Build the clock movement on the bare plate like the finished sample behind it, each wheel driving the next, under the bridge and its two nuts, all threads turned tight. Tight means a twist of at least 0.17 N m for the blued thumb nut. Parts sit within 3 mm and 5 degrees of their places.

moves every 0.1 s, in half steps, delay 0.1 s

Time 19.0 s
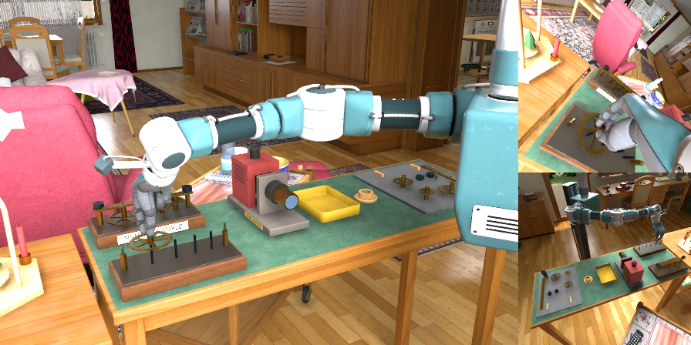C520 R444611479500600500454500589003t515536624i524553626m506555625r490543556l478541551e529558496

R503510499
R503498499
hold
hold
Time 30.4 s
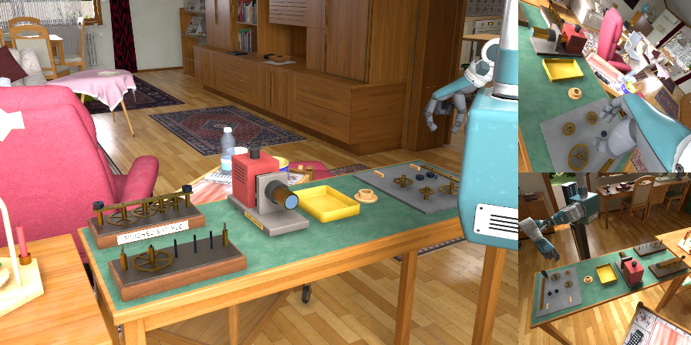C520 R625590578499600500414500550037t515521625i524572625m506573625r490540566l479539560e692581510

R544598513501496498500
R522604506e504516463
R505598503e522452469
R500584500e526416481
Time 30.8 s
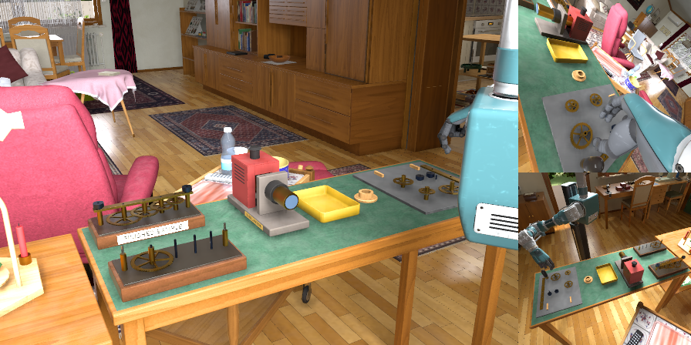C520 R633607581500600500412500548037t515521625i524572625m506573625r490540566l479539560e692585504

R499562497500500500500e516436493
R497538498e505480496
R496516500
R498504499
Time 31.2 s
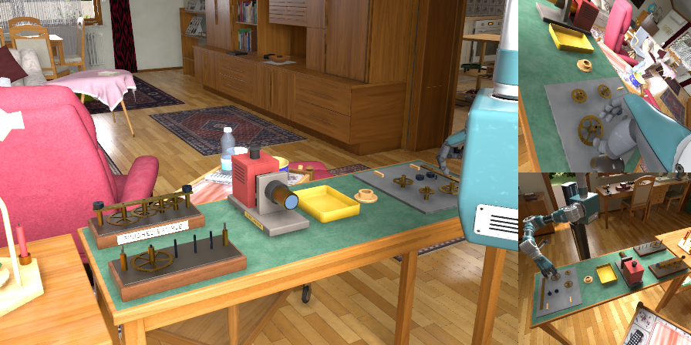C520 R633621581500600500412500548037t515521625i524572625m506573625r490540566l479539560e696574501

hold
hold
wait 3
R494498499
R491500499
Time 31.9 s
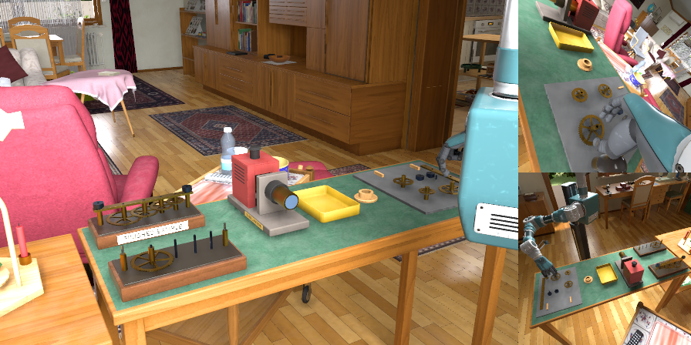C520 R634622581500600500412500548037t515521625i524572625m506573625r490540566l479539560e696574500

hold
R496500500
hold
hold
R494508499t500504500i500499500m500499500
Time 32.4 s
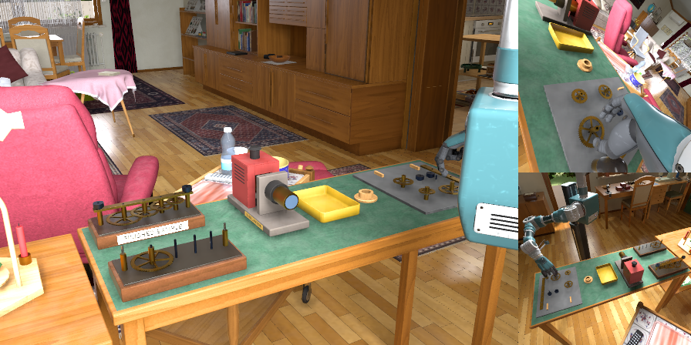C520 R633622581500600500412500548037t515521625i524572625m506573625r490540566l479539560e696574501

R491516499t500507500i500495500m500496500
R491522499t500507500
R496524500t500506500i500495500m500496500
R497522498t500505500i500495500m500496500
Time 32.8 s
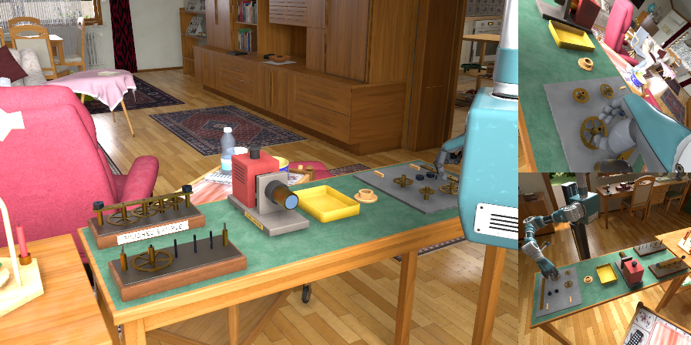C520 R632625581500600500412500548026t515527625i524568625m506569625r490540566l479539560e696575501

R498516499t500505500i500495500m500496500
R498508499501500498500t500505500i500495500m500496500
Rt500505500i500495500m500496500
Rt500505500i500495500m500496500
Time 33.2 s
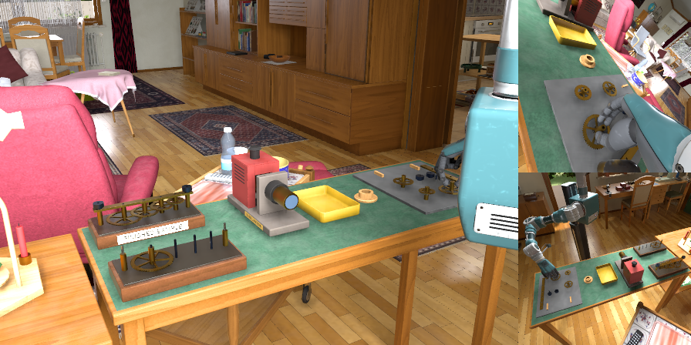C520 R632628581500600500412500548015t515533625i524562625m506564625r490540566l479539560e695576501

Rt500505500i500495500m500496500
Rt500505500i500495500m500495500
Rt500501499i500495500m500495500
Rt500500499i500494500m500495500
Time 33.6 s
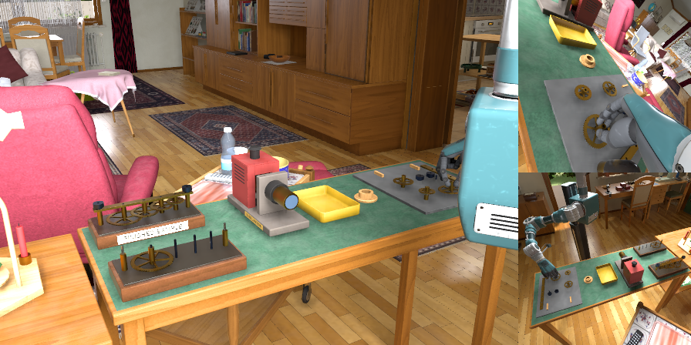C520 R632628581500600500412500548005t515537625i524556626m506558625r490540566l479539560e695575501

Rt500504499i500498499m500500499
Rt501510498i499498499m500500499r500500499l500500499
Rt502515496i499498498m500498498r500500497l500500497
Rt502512497
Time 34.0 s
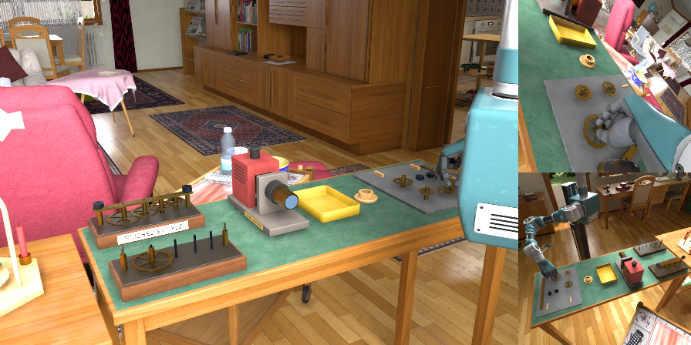C520 R632628581500600500412500548003t515539625i524555626m506558625r490540565l479539558e695575501

Rt501510497i499495498m500495498r500500497
Rt501509497i498494498r500500497l501501498
R496492500l501501498
R497480498r499500497l501501498
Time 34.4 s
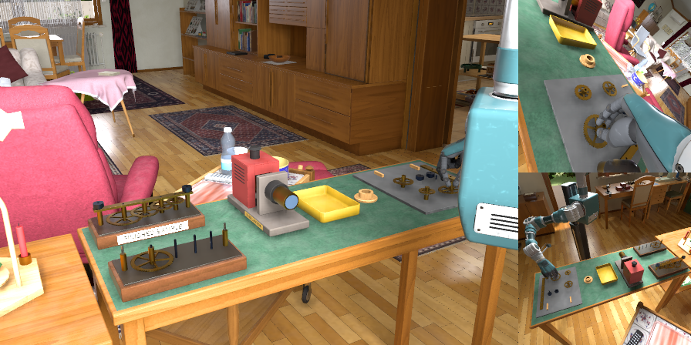C520 R632628581500600500412500548002t515539625i524556626m507558625r491540562l479540556e695575501

R497456498r499500497l500500498
R498428499
R498404499r500501497l500500498e503476507
R498392499e502472513
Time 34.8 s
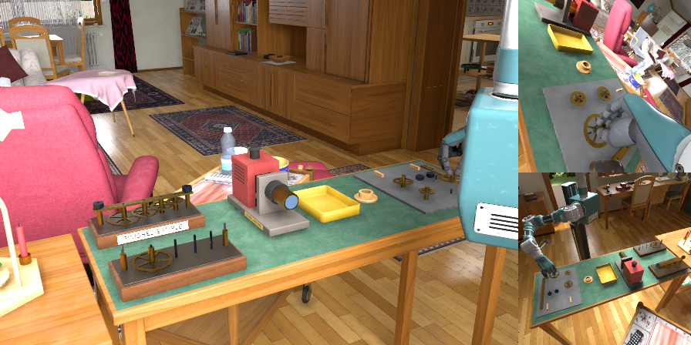C520 R632614581500600500412500548003t515539625i524556626m507558625r490540559l479540553e696571502

R492388497e499466521
R486388496498502499500r500501499l500501499e499464521
R469394490
R448406482500504500500
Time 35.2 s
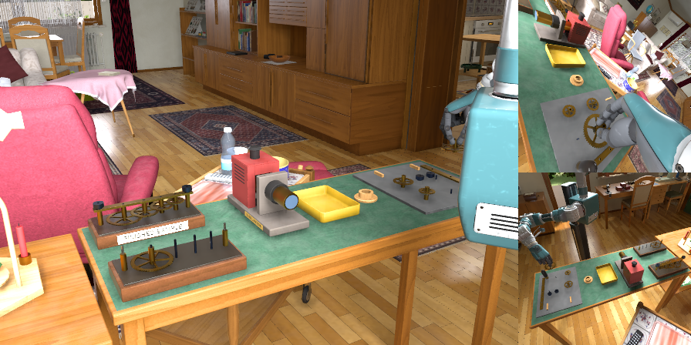C520 R629592580500600500413500549003t515539625i524556626m507558625r490542557l478541552e696564505

R423428473500506500500r500501499
R405450467500508500500
R394474462498510499500
R390490460498510499500
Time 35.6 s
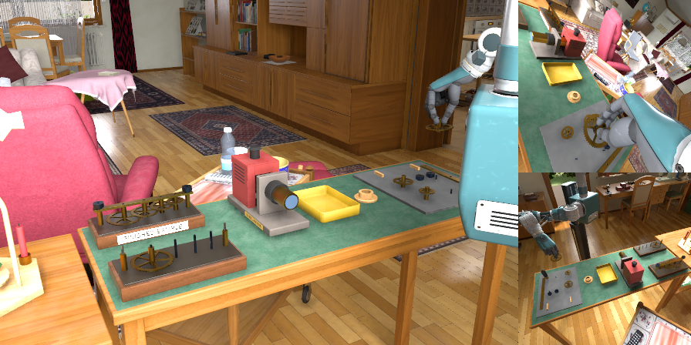C520 R615581575501600500415500553003t515539625i524556626m507558625r490542556l478542551e695557511

R392498459499510502500
R392500459501510503500e462476568
R391500456500510500500e454482582
R391500456500510500500
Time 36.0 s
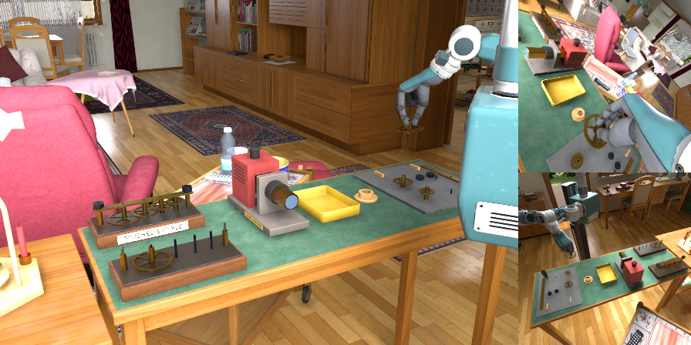C520 R590581566501600500419501559003t515539625i524556626m507558625r490543556l478542551e686550528

R391498456499510502500
R392500454499510502500
R393500452500510500500
R394500451500508500500
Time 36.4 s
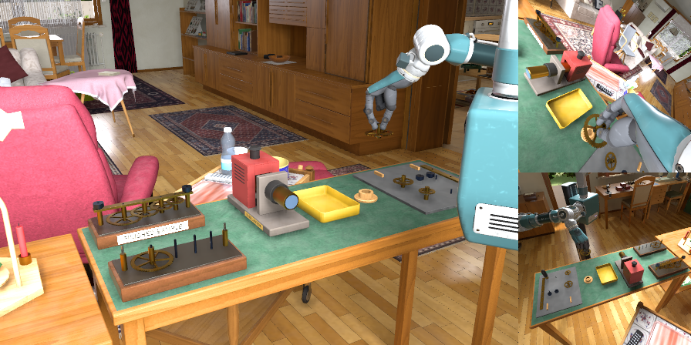C520 R568580558501600500424500565003t515539625i524556626m507558625r490543556l478542551e668549549

R397498450500508500500
R398498448500510500500
R397498446500510500500e320560563
R398498441502510501500
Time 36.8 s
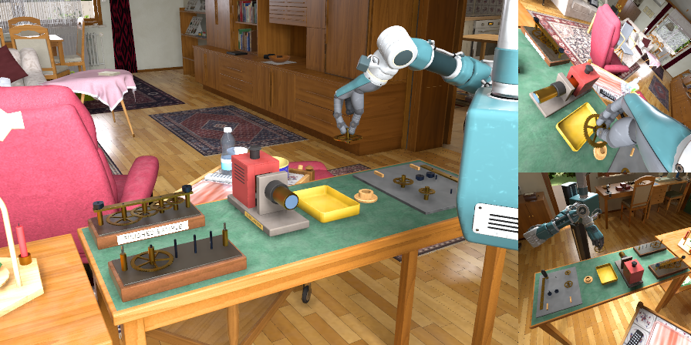C520 R547581548500600499428501570003t515539625i524556626m507558625r490543556l478542551e634561567

R400498441502510501500
R402500437500510500500e351504502
R402498437500508500500e370472490
R404496438502508501500e381452483
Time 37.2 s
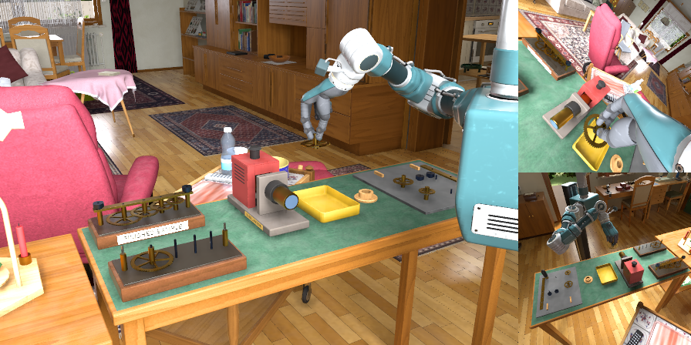C520 R527580536500600499433501575003t515539625i524556626m507558625r490543556l478542551e601563568

R405500437500510500500
R406500435500510500500
R406498432500510500500
R407498430502510501500
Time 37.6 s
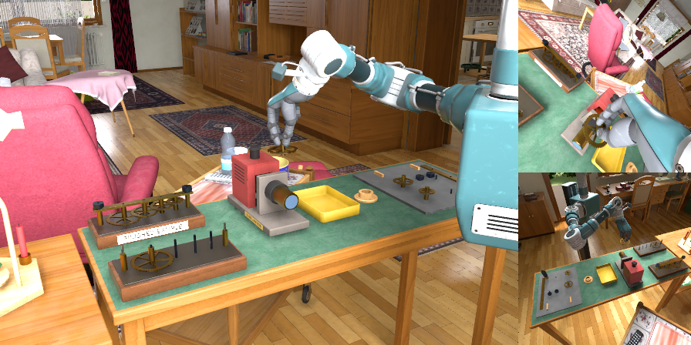C520 R507580524501600500439501579002t515539625i524556626m507558625r490543556l478542551e576558561

R409498430502510501500e426390445
R409498430500508500500e441358440
R410494432499512502500e438380426
R409498427499510502500e423442415
